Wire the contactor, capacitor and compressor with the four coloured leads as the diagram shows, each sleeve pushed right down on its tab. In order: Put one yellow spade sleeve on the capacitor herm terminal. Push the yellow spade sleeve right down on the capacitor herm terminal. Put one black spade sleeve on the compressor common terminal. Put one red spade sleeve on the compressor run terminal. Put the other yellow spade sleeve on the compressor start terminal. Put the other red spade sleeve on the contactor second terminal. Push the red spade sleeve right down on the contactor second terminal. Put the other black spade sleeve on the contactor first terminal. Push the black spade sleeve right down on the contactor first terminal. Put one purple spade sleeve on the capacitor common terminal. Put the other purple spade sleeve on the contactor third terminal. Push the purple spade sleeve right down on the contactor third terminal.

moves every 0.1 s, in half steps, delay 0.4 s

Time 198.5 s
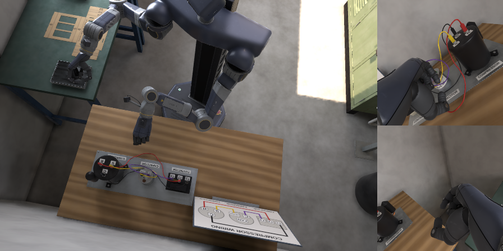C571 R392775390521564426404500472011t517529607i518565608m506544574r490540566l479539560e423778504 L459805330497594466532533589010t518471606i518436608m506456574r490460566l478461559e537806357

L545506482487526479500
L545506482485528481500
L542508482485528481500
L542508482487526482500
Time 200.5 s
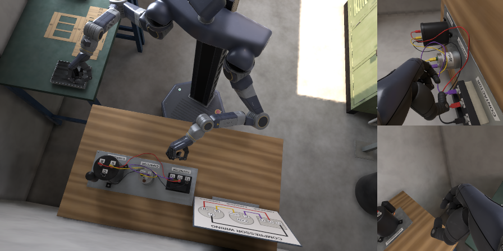C571 R392775390521564426404500472011t517529607i518565608m506544574r490540566l479539560e423777504 L503814306491555417600507493010t518471606i518436608m506456574r490460566l478461559e609801361

hold
L503500500
hold
hold
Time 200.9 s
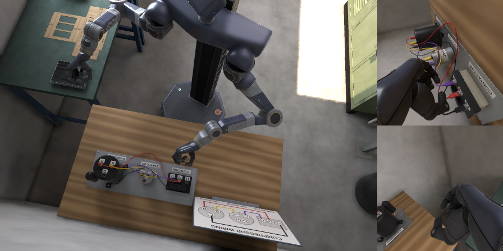C571 R392775390521564426404500472011t517529607i518565608m506544574r490540566l479539560e423777504 L508816301485550415598500482010t518471606i518436608m506456574r490460566l478461559e616793360

L505488518t499504500i499496500
L507476539t498512502i498487500
L510466559t498512502
L513458573t499508500
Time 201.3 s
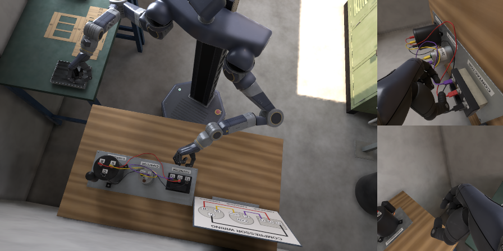C571 R392775390521564426404500472011t517529607i518565608m506544574r490540566l479539560e423777504 L509816301485550415598500482010t518471606i518436608m506456574r490460566l478461559e616793360

L515452580
L515452580
L513458573
L511466561
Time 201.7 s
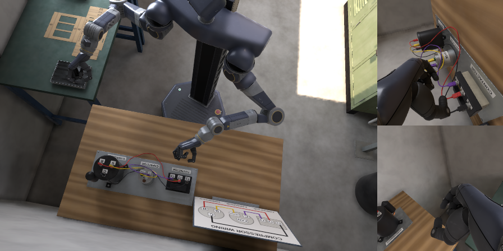C571 R392775390521564426404500472011t517529607i518565608m506544574r490540566l479539560e423777504 L510810310485550415598500483027t516482608i516424608m506456574r490460566l478461559e619794364

L509474545
L508480532
L503488517
hold
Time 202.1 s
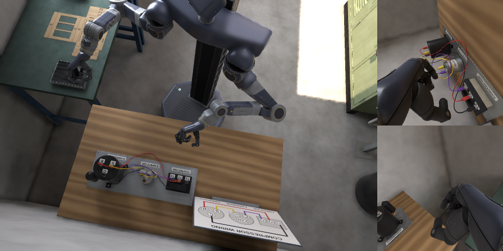C571 R392775390521564426404500472011t517529607i518565608m506544574r490540566l479539560e423777504 L513800327485550415598500482028t516483607i516423608m506456574r490460566l478461559e620795367

L501500501
hold
hold
hold
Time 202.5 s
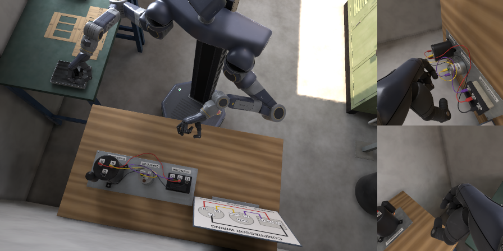C571 R392775390521564426404500472011t517529607i518565608m506544574r490540566l479539560e423777504 L514797333485550415598500482028t516483607i516423608m506456574r490460566l478461559e620795366

hold
hold
hold
hold
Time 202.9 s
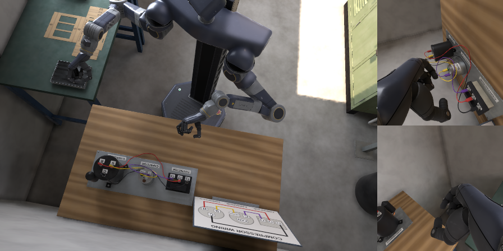C571 R392775390521564426404500472011t517529607i518565608m506544574r490540566l479539560e423777504 L514797333485550415598500483028t516483607i516423608m506456574r490460566l478461559e620795367

hold
hold
hold
hold
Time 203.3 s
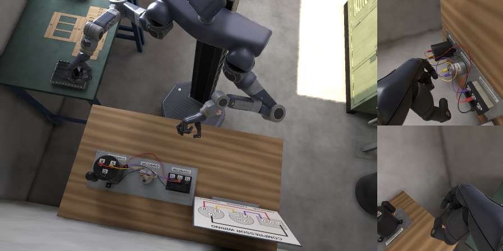C571 R392775390521564426404500472011t517529607i518565608m506544574r490540566l479539560e423777504 L514797333485550415598500483028t516483607i516423608m506456574r490460566l478461559e620795367

done
